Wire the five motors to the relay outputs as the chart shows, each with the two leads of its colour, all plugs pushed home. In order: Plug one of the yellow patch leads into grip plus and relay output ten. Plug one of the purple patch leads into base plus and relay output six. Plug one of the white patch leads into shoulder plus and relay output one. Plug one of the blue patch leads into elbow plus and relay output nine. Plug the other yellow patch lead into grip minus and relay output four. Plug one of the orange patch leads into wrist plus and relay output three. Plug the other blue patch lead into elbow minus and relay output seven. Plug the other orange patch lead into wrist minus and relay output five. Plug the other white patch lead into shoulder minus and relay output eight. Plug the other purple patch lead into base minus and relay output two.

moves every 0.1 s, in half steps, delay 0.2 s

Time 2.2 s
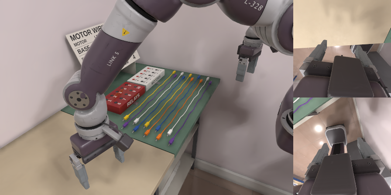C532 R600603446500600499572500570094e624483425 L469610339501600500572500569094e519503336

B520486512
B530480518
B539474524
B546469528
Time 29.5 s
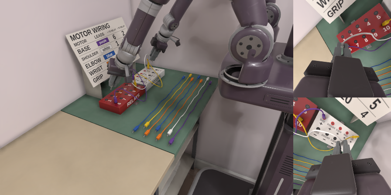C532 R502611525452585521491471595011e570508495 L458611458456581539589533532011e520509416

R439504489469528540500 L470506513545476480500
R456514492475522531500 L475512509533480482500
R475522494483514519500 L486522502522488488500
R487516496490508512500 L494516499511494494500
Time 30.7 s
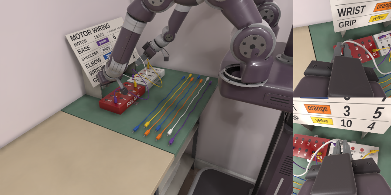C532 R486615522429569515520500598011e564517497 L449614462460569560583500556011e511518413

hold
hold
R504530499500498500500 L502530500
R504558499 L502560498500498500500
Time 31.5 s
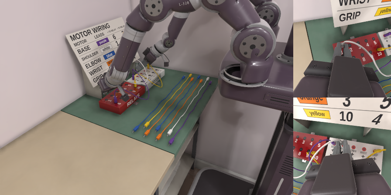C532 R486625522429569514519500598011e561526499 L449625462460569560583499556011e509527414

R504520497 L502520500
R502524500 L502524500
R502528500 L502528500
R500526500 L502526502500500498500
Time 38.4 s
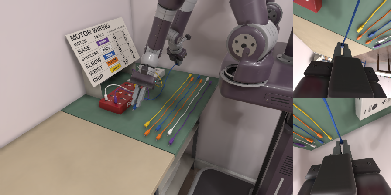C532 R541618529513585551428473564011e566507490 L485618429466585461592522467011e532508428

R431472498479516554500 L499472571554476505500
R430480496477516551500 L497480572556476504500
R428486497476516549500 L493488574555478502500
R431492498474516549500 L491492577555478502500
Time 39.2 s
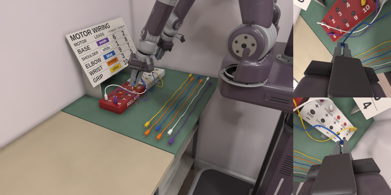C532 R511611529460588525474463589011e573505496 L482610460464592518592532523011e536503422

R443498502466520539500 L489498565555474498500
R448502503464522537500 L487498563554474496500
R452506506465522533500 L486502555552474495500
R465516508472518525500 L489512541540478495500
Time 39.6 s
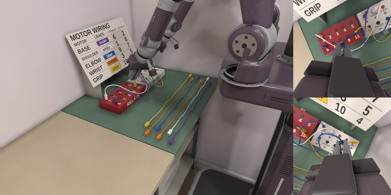C532 R499611529439578513497481598011e569509502 L480610474459581543585517549011e535509422

R479526506480512516500 L492520524526484497500
R492520501491506508500 L498516511514492500500
hold
hold
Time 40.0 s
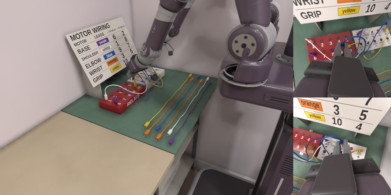C532 R492615531429570508510500599011e566516506 L478614482455570555578500563011e533515425

hold
R502498498
hold
R500516498 L502516498
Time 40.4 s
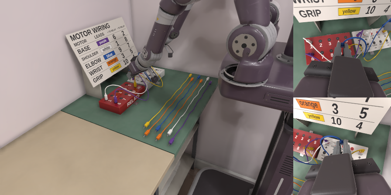C532 R492615531429570508511500599011e566516506 L478614482454569556578500563011e533515425

R501546494 L502546498
R501562494498500502500 L502562498
R500554498 L500554498
R502540500 L502538498
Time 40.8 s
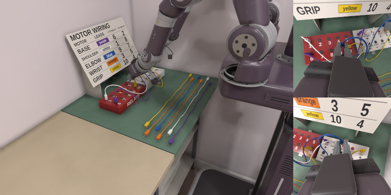C532 R492621530429570508511500599011e564523507 L478620482455569556578500563011e531522427

R504526497e494518503 L504524497e500528500
R504520497 L504520499
R502522498 L502522500
R500526498 L502526498
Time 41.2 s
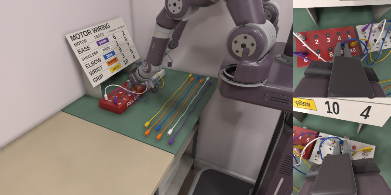C532 R492629531428569508511500599011e563529508 L478628482454569556578500563011e530528427

R498530498 L500528500
R498526498 L500526500
hold
R499512496 L500512500
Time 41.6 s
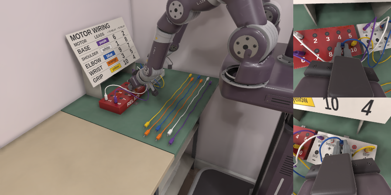C532 R492632531427568508511500599011e562532509 L478631482453568557577500563011e529531428

R501506496 L502506498
R501502496 L502502498
hold
hold
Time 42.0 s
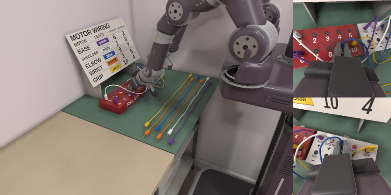C532 R491632531427568508511500599011e562531509 L478631482454568557578500563011e529530428

R502502498500500498511 L502500498500500500511
hold
hold
hold
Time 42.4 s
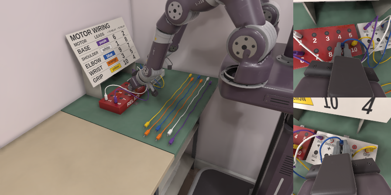C532 R492633531428569508511500599022e562531509 L478631482454568557578500563022e529531428

R506492497 L505494495
R526468495e525474491 L517470481
R550442493502498498500 L532444462496502501500
R575424489512490490500 L547426445482510501500
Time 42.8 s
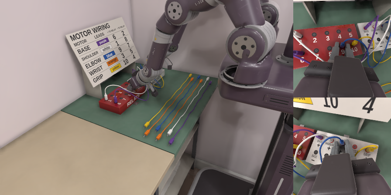C532 R492632530428569507511500599022e564529508 L478631481454569557578500563022e530528427

R589424486522482478500 L555426433465520500500
R583438489529478468500 L546440437453526500500
R570460494534476461500 L535462445447530499500
R559478500533476458500 L524478453445530500500
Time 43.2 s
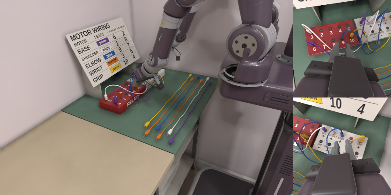C532 R508617528435575510502489599022e575510503 L488616469459577549583510555022e539509419

R555484502533476456505 L518484452445528500505
R560490504532478454500 L516490450443528498500
R564494505530478452506 L515494449443528498504
R566498506530480450500 L513498445443528498500e494492523
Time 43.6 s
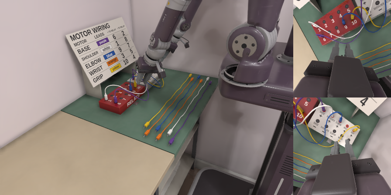C532 R520612529456588519479469593027e578502497 L492612459466591525592526530027e543503418

R564500507528480450504 L509500446444528496505
R567498508527480448500 L508500444444528496500
R573500509525480447503 L510500441442526496503
R577504509525480445500 L509504439444526496500
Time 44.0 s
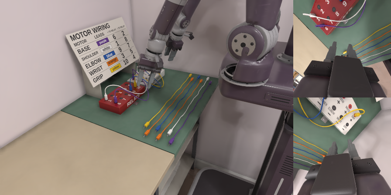C532 R533612530483593533453463580035e577500493 L494612448471595494596529498036e542502422

R576510507522480443500 L508510442446526495500
R576520507520478444500 L509520439446526495500
R576532507518478444500 L510530441446526495500
R574552507518478444500 L509550446448526495500
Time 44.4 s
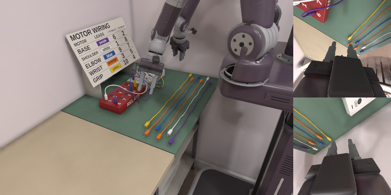C532 R548613532512587547429474566038e572503492 L496613436469588464593520470039e540507428

R564570505515480449500 L506570452452524494500
R541578503510486466500 L503578469469516495500
R518572501505492483500 L503570485486508499500
R508546497 L503544493496504501500
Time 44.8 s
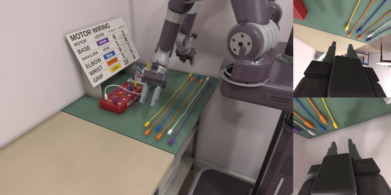C532 R562625533534573559415497553038e562519492 L497625426465573441587502451039e536523437

hold
hold
R502498500
R502502502500500500479 L502502500500500500479
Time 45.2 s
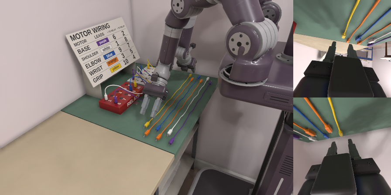C532 R563633533536571561414500551038e560525492 L497632425464571439586500449039e535528439

R503514506 L499514496
R506524509500502502500 L497526492
R508530509 L496532491
R505530505 L499530494
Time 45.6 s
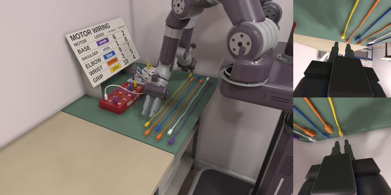C532 R564635534536571561414500551017e560528493 L497634424464571439586500449018e534531439

R504528501 L501526496
R502522500 L502520498
R500512498 L502512498
R502502498
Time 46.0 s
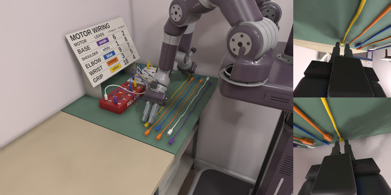C532 R565642535536571561414500552017e559534494 L496641423464570439586500449018e533536440

hold
R502502498500500500483 L500500500502500500482
hold
hold
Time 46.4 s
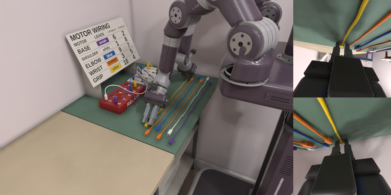C532 R565642535536570561414499551016e559534494 L496642423464570439586500449016e533536440

hold
hold
hold
R498466500498500502500 L500466502502500502500
R496428499497502507500 L497430507507498503500
